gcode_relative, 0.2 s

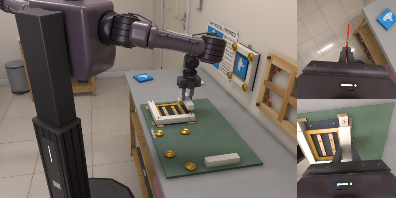R 451 -309 97, 4 5 -100, 70 -71 0, 29. L 440 362 197, 41 8 -91, 18 -98 0, 3. Base. Camera -651 -784 725, 74 48 -47, 55 -84 1

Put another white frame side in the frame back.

T1 G91 G1 X-0.3 Y-0.7 Z-13.8 A0.0 B-0.4 C0.5 S0.0
T2 G91 G1 X0.0 Y0.0 Z0.0 A0.0 B0.0 C0.0 S0.0
